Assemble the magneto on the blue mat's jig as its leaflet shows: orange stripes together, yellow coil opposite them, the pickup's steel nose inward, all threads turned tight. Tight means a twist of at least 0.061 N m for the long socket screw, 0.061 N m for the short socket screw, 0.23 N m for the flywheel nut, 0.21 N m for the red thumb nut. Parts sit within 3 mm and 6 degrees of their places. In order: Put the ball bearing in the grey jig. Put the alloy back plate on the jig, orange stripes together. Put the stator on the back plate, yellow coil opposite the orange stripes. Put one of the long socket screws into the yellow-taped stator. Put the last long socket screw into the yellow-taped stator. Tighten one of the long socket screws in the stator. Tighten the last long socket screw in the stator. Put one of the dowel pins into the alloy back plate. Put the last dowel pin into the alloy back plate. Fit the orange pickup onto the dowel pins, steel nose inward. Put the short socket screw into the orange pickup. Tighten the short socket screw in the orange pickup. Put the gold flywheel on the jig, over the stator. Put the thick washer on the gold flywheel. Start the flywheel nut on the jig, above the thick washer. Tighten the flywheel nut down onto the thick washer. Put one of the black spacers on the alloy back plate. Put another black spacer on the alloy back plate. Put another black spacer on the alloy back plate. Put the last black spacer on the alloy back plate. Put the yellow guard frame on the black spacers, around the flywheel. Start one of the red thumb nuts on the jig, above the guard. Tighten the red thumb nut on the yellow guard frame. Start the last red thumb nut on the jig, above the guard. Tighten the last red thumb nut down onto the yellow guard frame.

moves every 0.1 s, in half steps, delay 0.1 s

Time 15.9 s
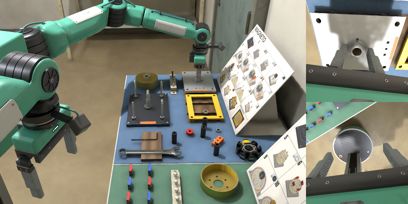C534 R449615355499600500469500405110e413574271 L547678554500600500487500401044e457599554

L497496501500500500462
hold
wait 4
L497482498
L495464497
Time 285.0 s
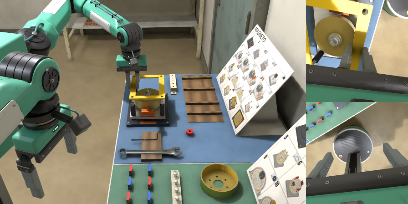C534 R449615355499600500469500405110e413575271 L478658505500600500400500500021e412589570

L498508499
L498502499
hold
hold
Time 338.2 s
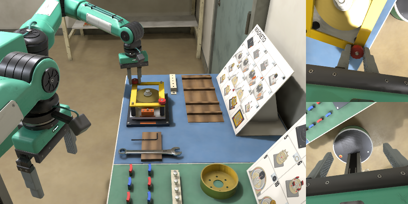C534 R449615355499600500469500405110e413575271 L477664524500600500401500490027e399594571

L498496499500616500500
L498496499501616498500
L498496499501614498500e503502499
L498496499501614498500
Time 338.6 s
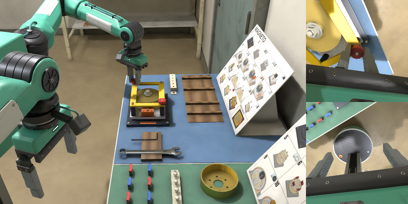C534 R449615355499600500469500405110e413575271 L477664524500600500437500578027e399593571

L498496499501614498500
L498496499500598500510e502502501
L498496499500518500506
L498496499501432498500
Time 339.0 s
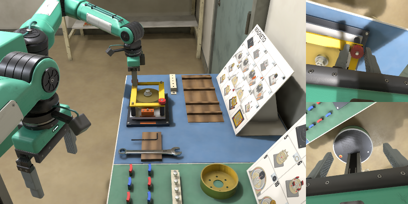C534 R449615355499600500469500405110e414575271 L478664524500600500488500599033e400593571

L498498499501392498500e506502499
L498498499500384500500
L497498501500386500500e499504502
L496498499500386500500
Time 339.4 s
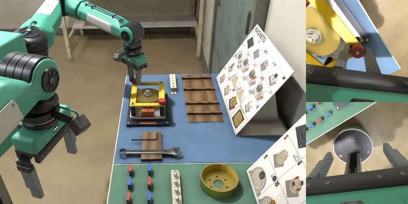C534 R449615355499600500469500405110e414575271 L478664524500600500418500557033e400593571

L497498498500386500500
L498498499500386500500e504502501
L498498499500386500500
L498496499500386500500e502504501
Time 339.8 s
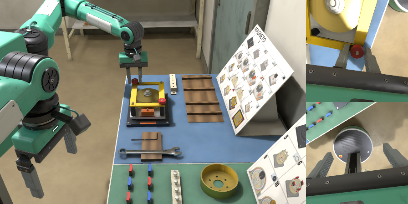C534 R449615355499600500469500405110e414575271 L478664524500600500404500473033e400593571

L497498498500386500500
L498498499500386500500
L498498499500386500500e499504502
L497498498500386500500
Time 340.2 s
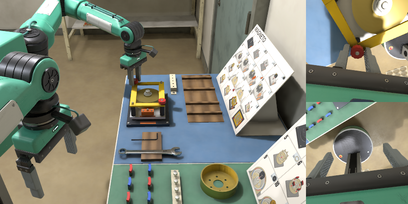C534 R449615355499600500469500405110e414575271 L478664524500600500459499409033e399594571

L497498498500386500500
L498498499500386500500e502502501
L498496499501386498500
L498496499501386498500e499504502
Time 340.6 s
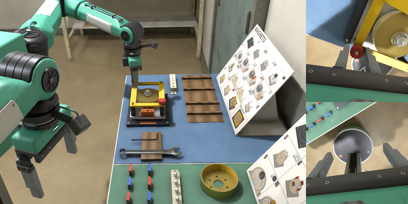C534 R449615355499600500469500405110e414575271 L478664524500600500533500406033e399594571

L497498501500386500500
L497498501498386499500
L498498499498386499500e500506500
L497498498500386500500
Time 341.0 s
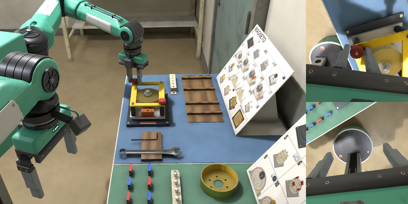C534 R449615355499600500469500405110e413575271 L478664524500600500597500476033e399594571

L498498499500388500500
L498498499500396500500e504502501
L498498499500434500500
hold
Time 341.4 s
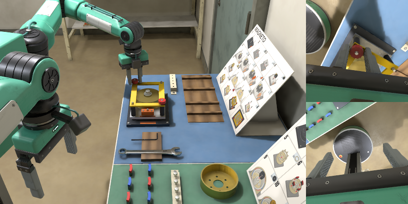C534 R449615355499600500469500405110e414575271 L478664524500600500591500542033e399594571

L497498498501496498500
hold
hold
L497496501500550500467
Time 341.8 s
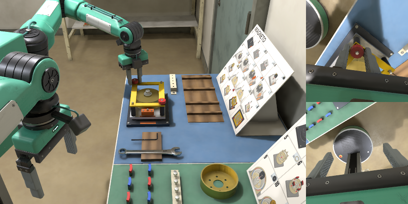C534 R449615355499600500469500405110e414575271 L477664524500600500589500546033e399595571

L497498501500598500500
L498498499500612500500e506502499
L498498499500614500500
L498498499500614500500e506502499
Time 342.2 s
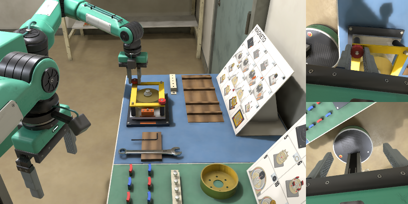C534 R449615355499600500469500405110e414575271 L477664524500600500595500469026e399594571

L498498499500614500500
L498498499500614500500e506502499
L498498499500614500500
L498498499500614500500e502502501
